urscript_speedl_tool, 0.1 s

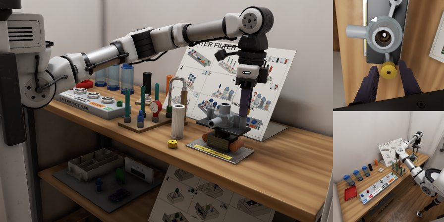R 217 238 784, 0 100 0, 38 0 93, 35. Base. Camera 365, 1 31 95, 100 -5 0

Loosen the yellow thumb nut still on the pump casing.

speedl(in_tool([0.000, -0.002, 0.004, 0.00, 0.00, 2.09]), a=5)
rq_move(175)
set_base([0.000, 0.000, 0.00])
